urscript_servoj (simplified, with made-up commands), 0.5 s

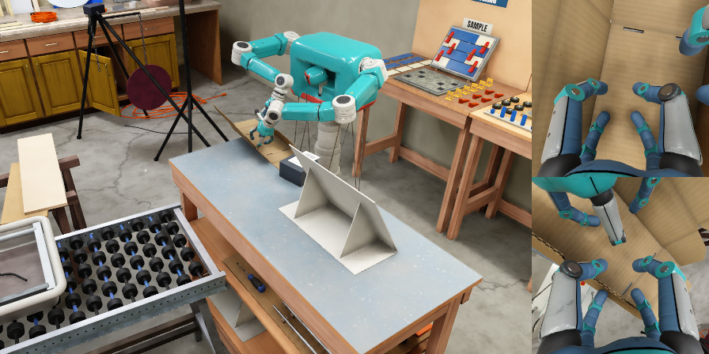R joints 92 25 -86 108 -114 88 27, 423 -25 66, 41 -9 -91, -22 -97 0, 46, tips 0 -30 123, 29 0 123, 0 29 123, -34 0 124. L joints 74 34 -73 80 -83 57 -82, 505 18 25, 0 -50 -86, -73 -59 35, 46, tips 0 29 123, 30 0 123, 0 -29 123, -29 0 123. Torso joints 439. Base. Camera 1766 1506 1067, -55 -63 -54, -75 66 0
right: servoj([1.6028, 0.4387, -1.4960, 1.8796, -1.9930, 1.5303, 0.4637])
right: rq_move(162)
right: set_thumb([0.000, -0.030, 0.123])
right: set_index([0.029, 0.000, 0.123])
right: set_middle([0.000, 0.029, 0.123])
right: set_ring([-0.034, 0.000, 0.124])
left: servoj([1.2899, 0.5882, -1.2781, 1.4008, -1.4481, 1.0023, -1.4363])
left: rq_move(163)
left: set_thumb([0.000, 0.029, 0.123])
left: set_index([0.030, 0.000, 0.123])
left: set_middle([0.000, -0.029, 0.123])
left: set_ring([-0.029, 0.000, 0.123])
set_torso([0.439])
set_base([0.000, 0.000, 0.0000])

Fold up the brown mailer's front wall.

right: servoj([1.6539, 0.5279, -1.4453, 2.1235, -1.9870, 1.5718, 0.4919])
right: set_index([0.030, 0.000, 0.123])
right: set_middle([0.000, 0.030, 0.123])
right: set_ring([-0.025, 0.000, 0.123])
left: servoj([1.2657, 0.5715, -1.2899, 1.3724, -1.4467, 0.9995, -1.4592])
left: rq_move(105)
left: set_thumb([0.000, 0.030, 0.123])
left: set_middle([0.000, -0.057, 0.126])
left: set_ring([-0.063, 0.000, 0.123])
set_base([0.000, 0.000, 0.0002])
